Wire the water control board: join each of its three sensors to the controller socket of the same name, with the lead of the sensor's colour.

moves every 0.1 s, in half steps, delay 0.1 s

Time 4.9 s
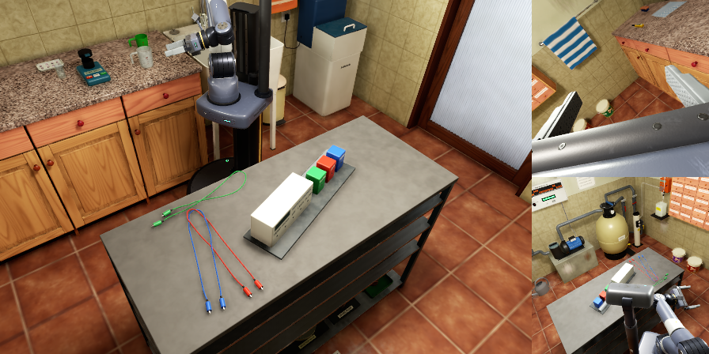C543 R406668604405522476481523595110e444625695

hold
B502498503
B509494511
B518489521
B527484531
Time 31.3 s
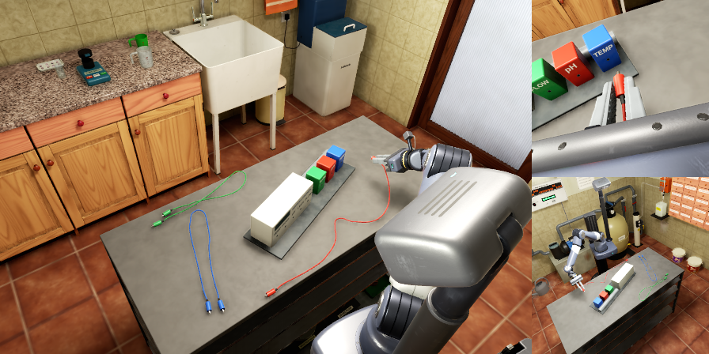C543 R605735528443555561573501568014e614654431

R456554520500470500500
R462546519500474500500
R470534518501482502500
R478524516501488502500
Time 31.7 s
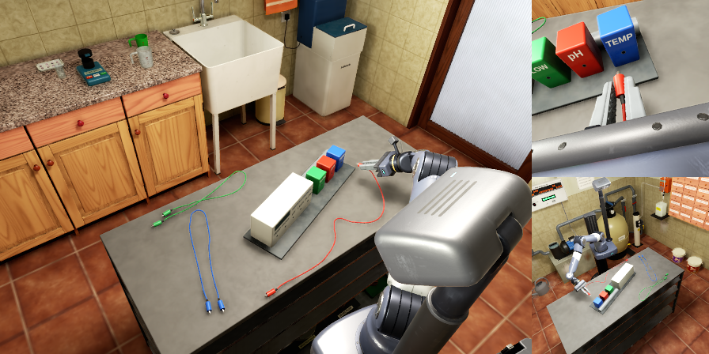C543 R594746532431554547556500583014e613670441

R489514512500492500500
R498508507
hold
hold
hold
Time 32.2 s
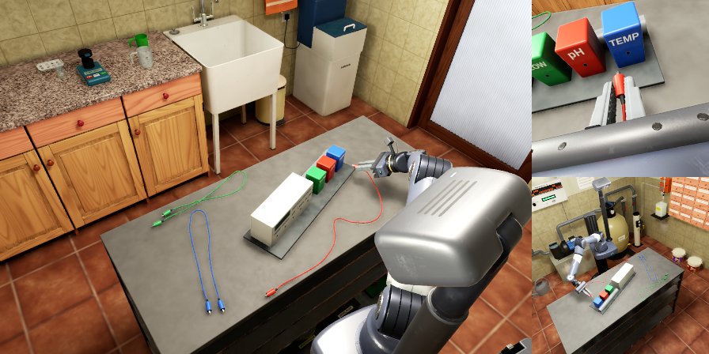C543 R593748533429554545553500585014e613672443

hold
R502504508
R503506510
R503508510
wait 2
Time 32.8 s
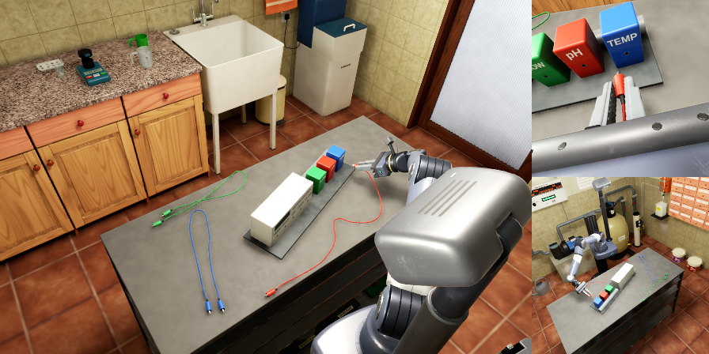C543 R593748534429554545553500585014e613673443

R502504506
hold
R499506504
R489510499
R477512495500502500500
R468514491500504500500
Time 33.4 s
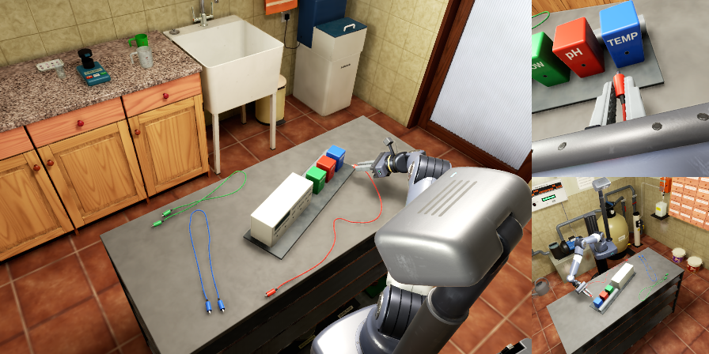C543 R592749533429554545553500585014e613673443

R463518489
R456522487500502500500
R458520486500502500500
R460518488
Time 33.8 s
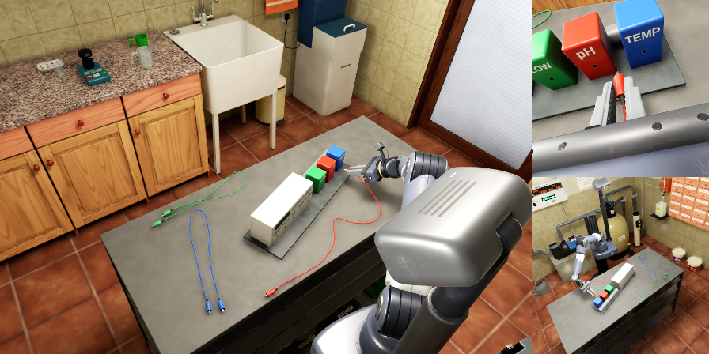C543 R583752530430554547555500583014e608669443

R467516490
R475514493
R482510497
hold
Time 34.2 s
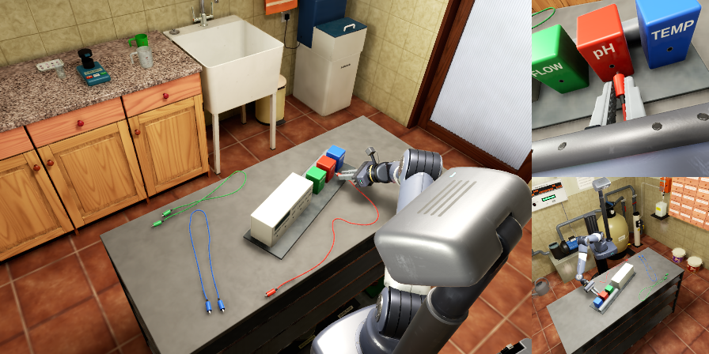C543 R576755527430554547556500583014e604667442

hold
hold
R497504505498502501500
R492504507
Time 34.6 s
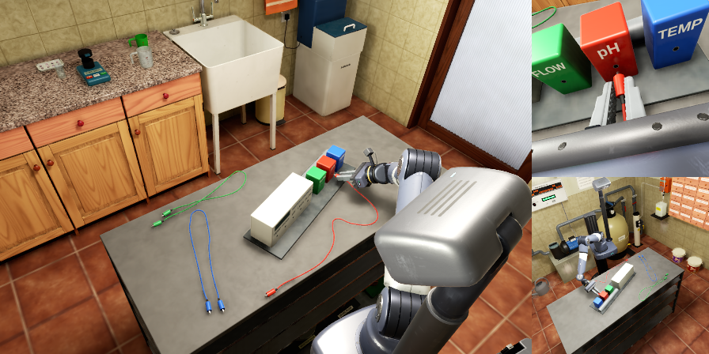C543 R575755526430554547556500583014e604666442

R490504509
R493504511
R493504511
R493504511
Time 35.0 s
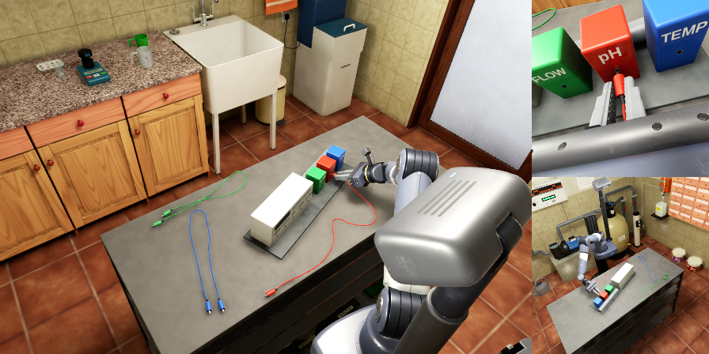C543 R573755527431555547557501582014e603667443

R487504513
R484504516
hold
R484504516503500501500
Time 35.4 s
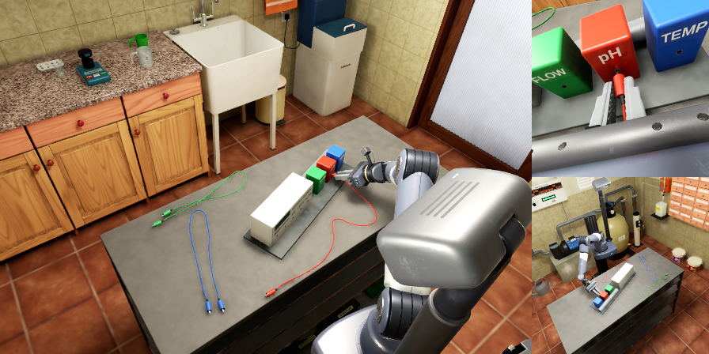C543 R573755527431555547557501582014e602667443

hold
hold
R486502515
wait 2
R482502516
hold
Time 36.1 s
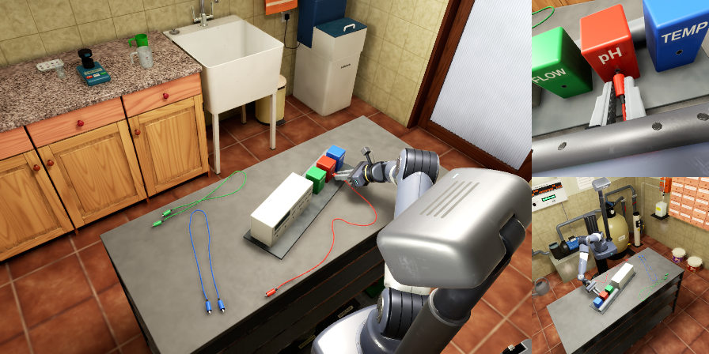C543 R573755527432556547557500582014e602666443

hold
R484506516
R484508516
R484510516
hold
R482508516
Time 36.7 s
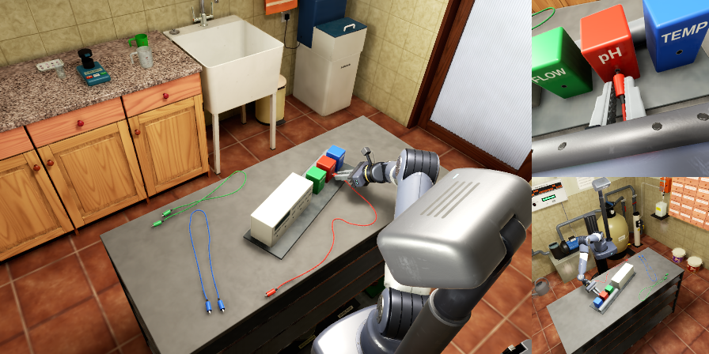C543 R573755527431555547557500583014e602667443

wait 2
R495504510
R505500503
R505498503
R501500504
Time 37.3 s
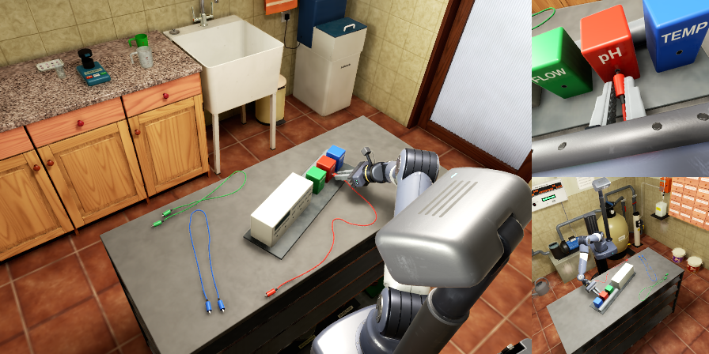C543 R573755527431555547556500583014e602666443

R498502507
R495502510
R491504511
R490504514
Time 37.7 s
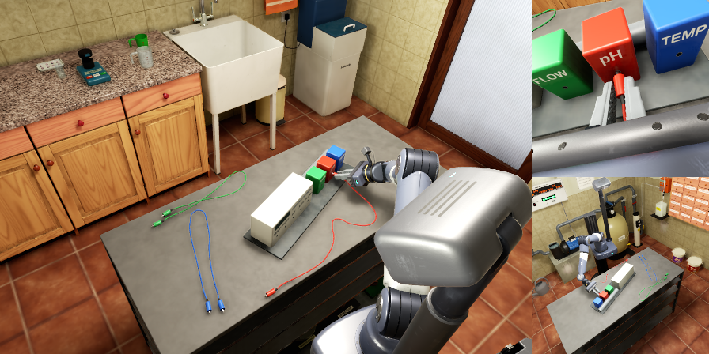C543 R572754527431555547557500582014e602666443

R489504512
hold
hold
R487504517
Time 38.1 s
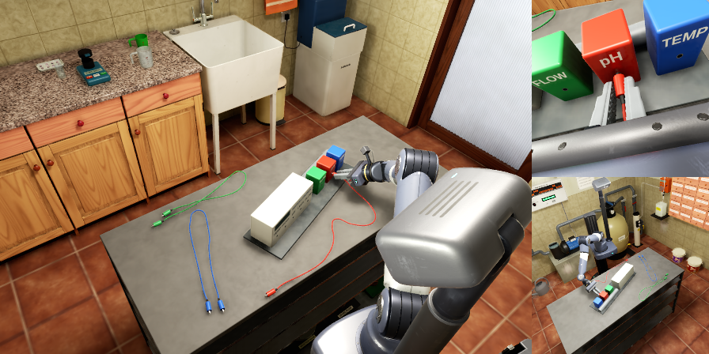C543 R572754528431555547557500582014e602666443

R478504522
R474504523
R474504525
hold
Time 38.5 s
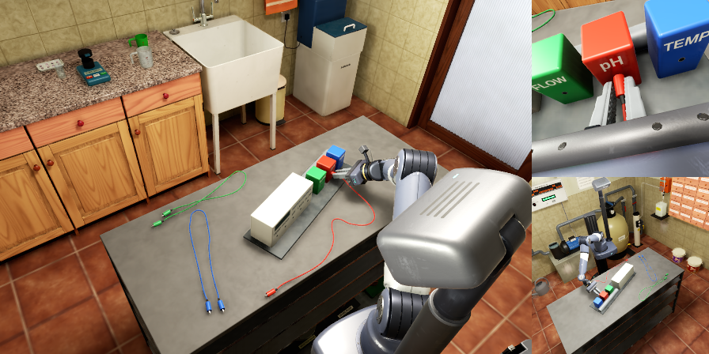C543 R571754528431556547556501583014e601667443

R480504521
R488504514
R498504507
R501504504
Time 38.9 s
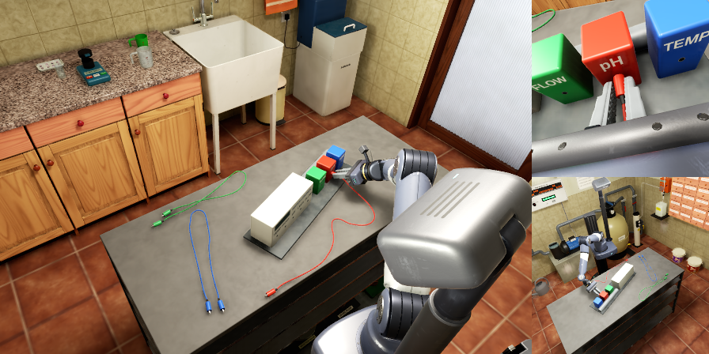C543 R571754528431556547556501583014e601667443

R503504503
hold
hold
hold
R503504503
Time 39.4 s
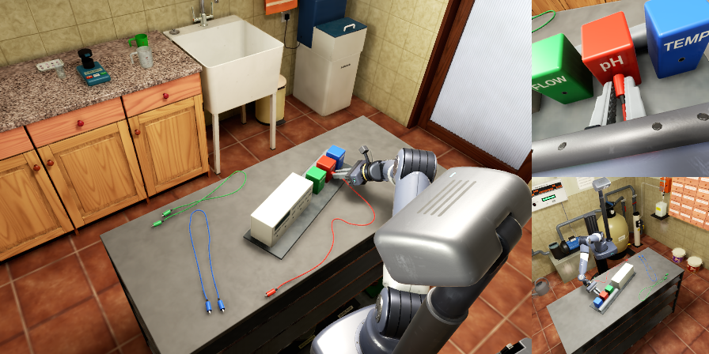C543 R571755528431555547556500583014e601667443

R504504501
hold
hold
R506504500498500501513
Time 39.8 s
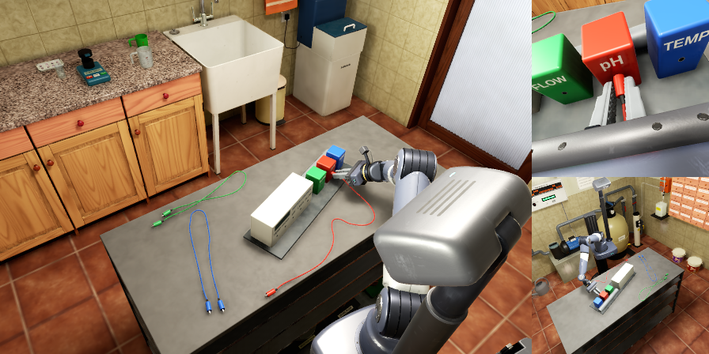C543 R571755528431554548557500582014e601667443

hold
R505502503
hold
R499502504500498500503
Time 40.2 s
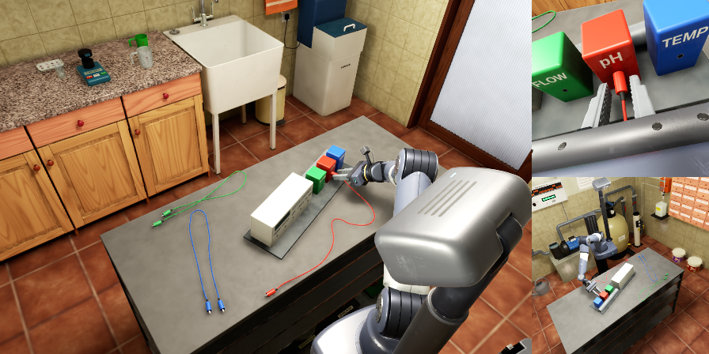C543 R572754528431554547557501582027e602667443

R501490497
R505472488500496500500
R500458468500488500500
R491454446499480498500
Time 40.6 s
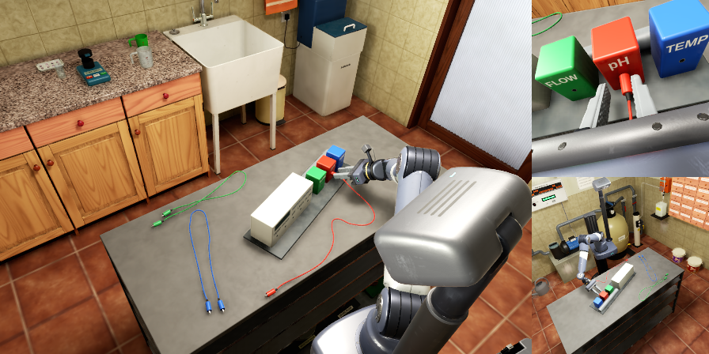C543 R572750525430554546554500584030e602664441

R479456427499472498500
R467462412497468499500
R462470403497466499500
R457476398499466498500
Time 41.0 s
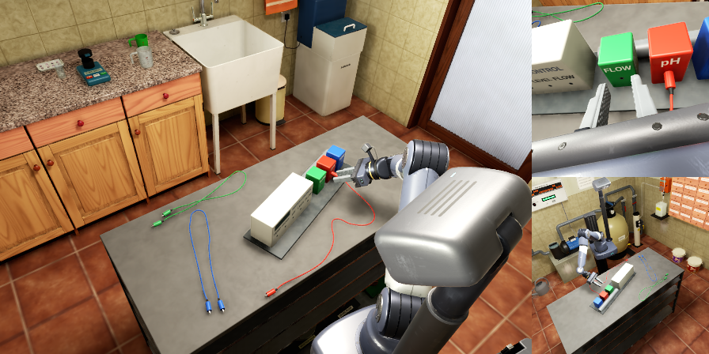C543 R567740508423556530536500593030e601653434

R455484399500466500500
R454490397498466501500
R454494397497464499500
R454496397499464498500
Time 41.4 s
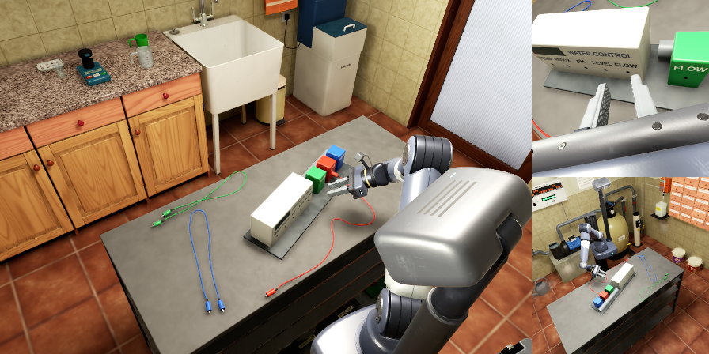C543 R557736485418556510512500599030e597643427

R455500399499466498500
R452504398497466499500
R453508400497466499500
R453510400499466498500
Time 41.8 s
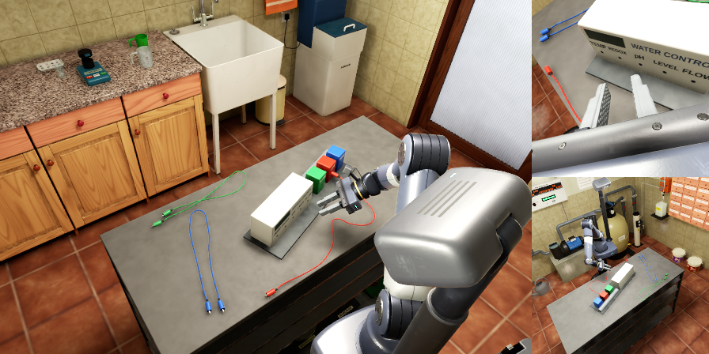C543 R546736462419557489487500599030e592637421

R453514400499466498500
R454516403499466498500
R455520405500466500500
R454526403500466500500
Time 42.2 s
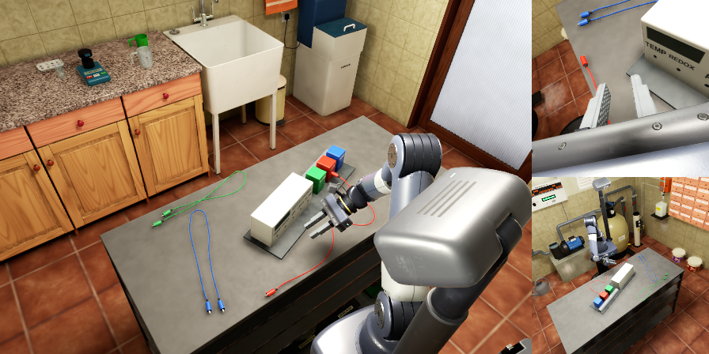C543 R536738440425559470463500593030e585634417

R455534407499466498500
R457540411499468498500
R463546424500470500500
R470550438500474500500
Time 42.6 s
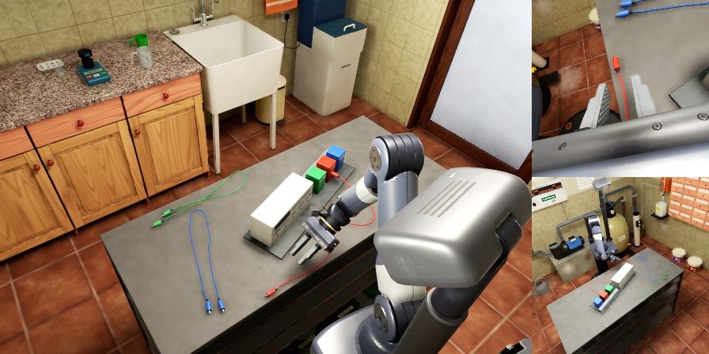C543 R526745419435559453441500581030e575634417

R479548461500480500500
R488542476500484500500
R495528491500490500500
R497512499
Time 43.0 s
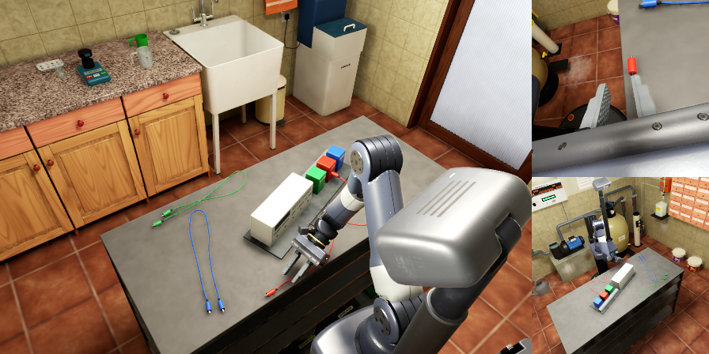C543 R522755410443560444430500571030e566640422

hold
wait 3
R499500504
R497500505
hold
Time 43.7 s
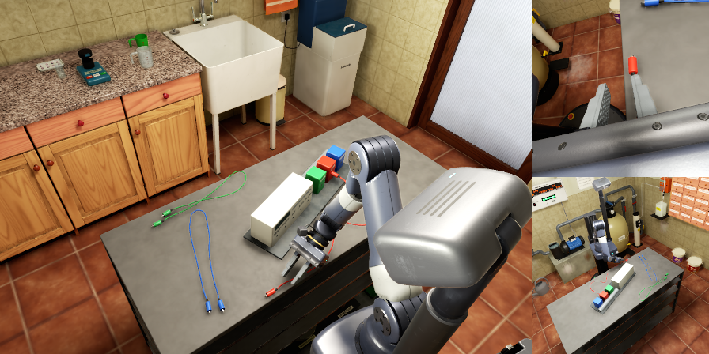C543 R522755410443560443430500571030e565641422

hold
R485506499501508497495
R468512491501518497500
R454522488501524497500
